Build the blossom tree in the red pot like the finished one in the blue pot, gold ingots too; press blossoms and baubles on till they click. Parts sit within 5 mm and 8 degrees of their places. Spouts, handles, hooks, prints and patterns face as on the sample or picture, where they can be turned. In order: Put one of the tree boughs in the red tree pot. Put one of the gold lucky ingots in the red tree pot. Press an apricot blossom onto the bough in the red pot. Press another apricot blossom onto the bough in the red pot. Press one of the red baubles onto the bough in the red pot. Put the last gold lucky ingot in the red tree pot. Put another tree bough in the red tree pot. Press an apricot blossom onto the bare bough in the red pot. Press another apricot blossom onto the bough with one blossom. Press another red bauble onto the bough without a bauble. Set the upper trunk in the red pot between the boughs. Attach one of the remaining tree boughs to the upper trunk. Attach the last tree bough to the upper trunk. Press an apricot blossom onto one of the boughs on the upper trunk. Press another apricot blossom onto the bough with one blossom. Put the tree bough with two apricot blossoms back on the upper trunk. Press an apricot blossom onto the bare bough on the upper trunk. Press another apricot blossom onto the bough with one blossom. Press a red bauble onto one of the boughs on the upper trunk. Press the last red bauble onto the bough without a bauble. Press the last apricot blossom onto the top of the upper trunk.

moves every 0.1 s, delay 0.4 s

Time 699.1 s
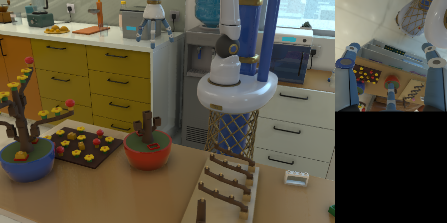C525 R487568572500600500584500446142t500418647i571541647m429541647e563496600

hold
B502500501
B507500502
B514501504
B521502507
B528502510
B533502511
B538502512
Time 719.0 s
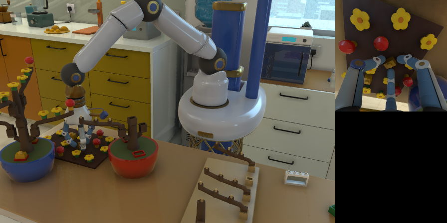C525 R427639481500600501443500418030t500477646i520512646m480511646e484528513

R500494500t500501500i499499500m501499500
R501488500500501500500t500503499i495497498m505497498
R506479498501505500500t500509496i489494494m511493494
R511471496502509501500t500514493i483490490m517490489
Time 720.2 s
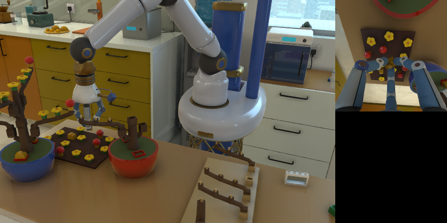C525 R438616476497600506422501438015t500484645i512507645m487508645e499515511

R526475480502518503500
R525478479502518503500
R525480478502518503500i490494494m512492493
R526483476502518504500m511492494
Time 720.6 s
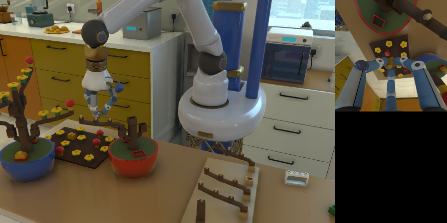C525 R448602470494599511407499462015t500484645i512507645m486508645e510509510

R527488474501518504500i490494495
R528493472501519504500
R528502472501519504500
R526512472500518504500
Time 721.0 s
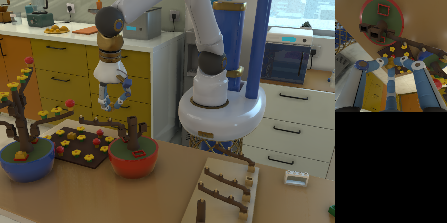C525 R460592461492598516401494488015t500484645i513507645m487508645e518507508

R523523476500518504500
R519531481500518504500t500509496i491495495m510493494
R513538490500517504500
R508540498499516505500t500508496
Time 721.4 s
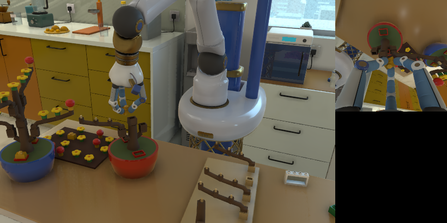C525 R472591449490598520402487516015t500484645i513507645m486508646e523508502

R504535504499514504500i492495495
R502529507500510503500e497506494
R500520505500506502500
R499512502t500509496i491494495m511492494
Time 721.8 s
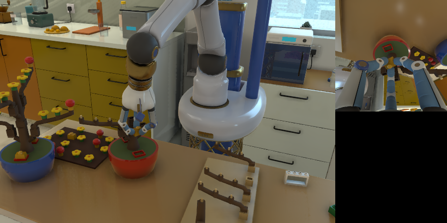C525 R479605443490597523411481541015t500484645i513508645m486508646e525512493

R500505501t500510495m512492493
Ri490494495
R500499500
Rm512491493
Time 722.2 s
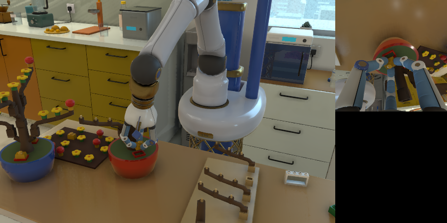C525 R480617445488596524418477552015t500483645i513507645m486508646e525515490

hold
hold
R499503500500499499500
R498507500
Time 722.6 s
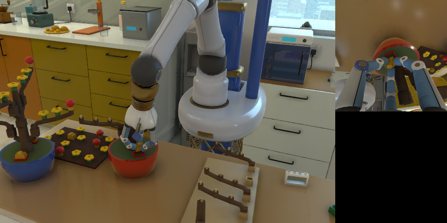C525 R480617445488596524418477552015t500484645i513507645m486508646e525516489

R498507500500499500500
R499505501
R500504501
R500503500
R500503500
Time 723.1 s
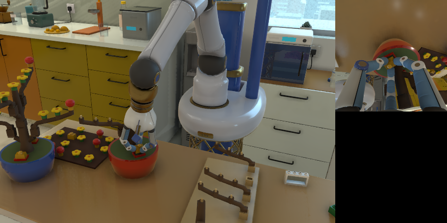C525 R479619445489597524417478552015t500484645i513507645m486507646e524516489

R500502500
R500501500
hold
hold
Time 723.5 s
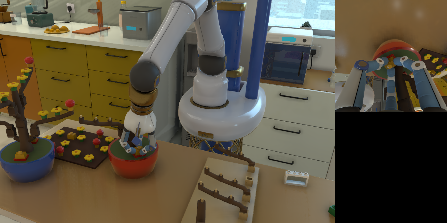C525 R479621445489596524417478551015t500484645i513507645m486507646e524517488

R500500500t500505498i495497498m506495497
Rt500499500i500499500m501500500
Ri501500500m499500500
Rt500499500i501501500m499501500
Rt500498500i502501500m498501500
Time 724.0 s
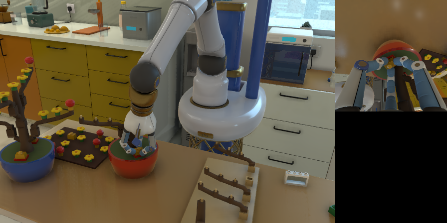C525 R479622445489596524417478551015t500484645i512507645m486507646e524517488

Rt500498500i503501500
Rt500492500i508504500m493504500
Rt500494501i508504501
Rt500495501i506504501m494504500
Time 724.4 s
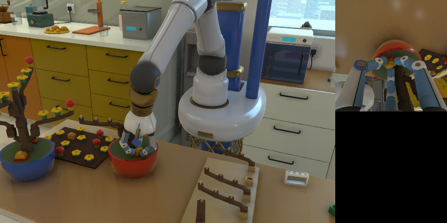C525 R479622445489596524417478551019t500481646i514508646m484509646e524517488

Ri504502501
Rt500499500
Rt500499500m497502501
R500497500m497503501
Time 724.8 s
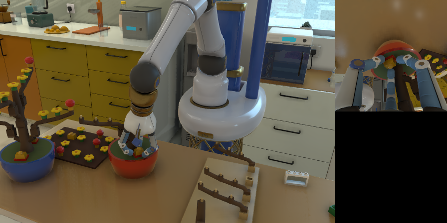C525 R479622445489596524417478551032t500475646i521512646m479511646e524517488

R501493499m497503501
R501485497
R502475495498502499500m499500500
R502465495496505499500m501499500
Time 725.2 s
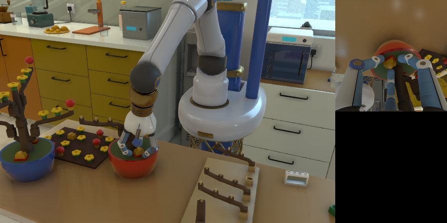C525 R479622445489596524417477551036t500473647i523513647m478512646e524517488

R501456497495506499500
R497455502495507499500
R490461511495507499500
R483469522495507499500
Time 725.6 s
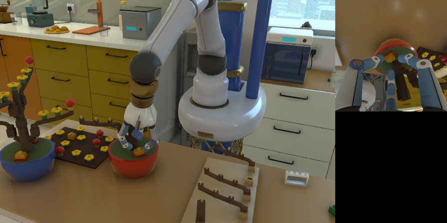C525 R480613443490597522418479553039t500473647i523513647m475515647e525515490

R477477533495507499500
R473488540495508499500
R471499542496508498500
R472510541496507499500
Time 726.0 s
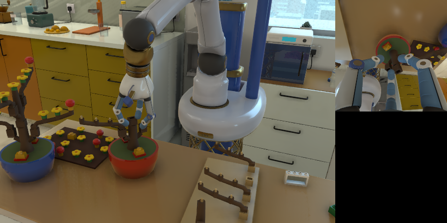C525 R477595445493599515424485563038t500473647i523513647m477514647e526509498

R475521539497506499500
R478529538497506499500
R480534534497505499500
R483536532498505500500
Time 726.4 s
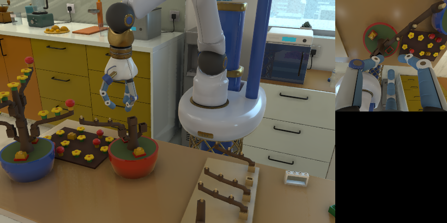C525 R467591460496600509431491571038t500473647i523513647m477514647e525504509

R484538532498505500500
R486539529498504499500
R488538525499503500500
R491534519499503500500
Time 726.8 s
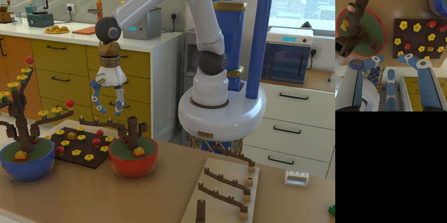C525 R456605478499600504438496578038t500473647i523513647m477514647e520504512

R494529512
R497522507499501500500
R499515502
R500507500
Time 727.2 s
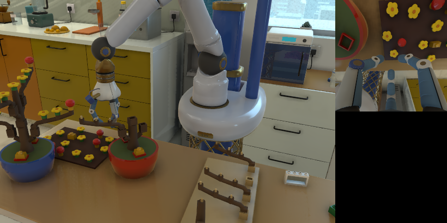C525 R450622490500600502442499582038t500473647i523513647m477514647e511508511

R500503500
R500500500
hold
hold
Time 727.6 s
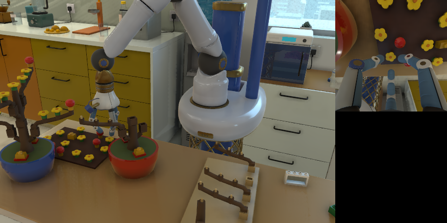C525 R449631492500600500444500583038t500473647i523513647m477514647e506512510

hold
R501505500
R501511500500501500500
R501515500
R501515500
R500512500
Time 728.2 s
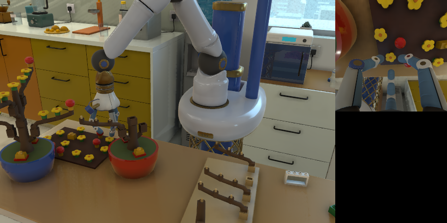C525 R449631492500600500443500582038t500473647i523513647m477514647e505512510

R500508500
R500504500
hold
R500500501
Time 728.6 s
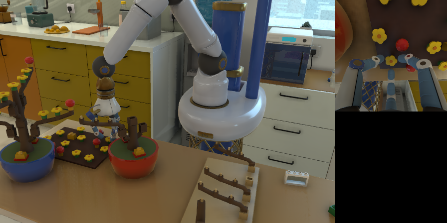C525 R449637492500600500444500583038t500473647i523513647m477514647e503514508

hold
Rt500503500i497499500m503498500
Rt500505500i495498500m505497500
Rt500505500
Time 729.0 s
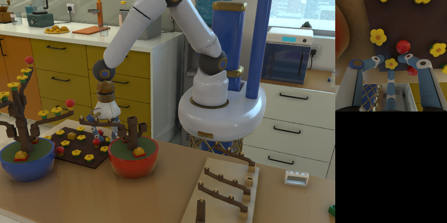C525 R449639492500600500444500583038t500473647i523513647m477514647e502515507

Rt500505500i495497500m505497500
Rt500503499i497498498m504498498
Rt500511495i486492493m514492493
Rt500518491i477487486m523487486
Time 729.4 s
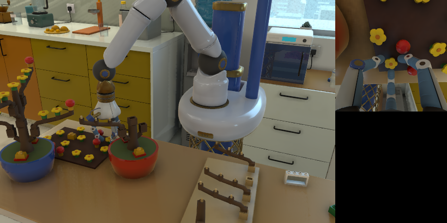C525 R449639492500600500444500583033t500476647i521512647m479512647e502515507

Rt500519490i476486485m523486485
Rm523487486
hold
R500499500
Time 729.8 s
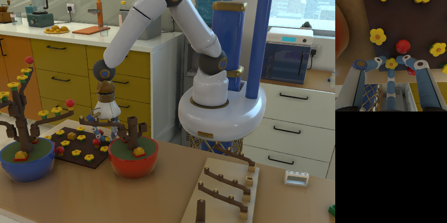C525 R449639492500600500444500583025t500479646i518511646m482510646e502515507

R500495500m523487486
R501490499
R503484495
R504479489500501500500
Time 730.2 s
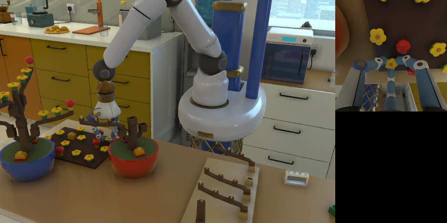C525 R449639492500600500444500583023t500480646i517511646m484509646e502515507

R507471482500502500500
R509464477501503499500
R510459473501504499500
R510458471500505499500i477485485
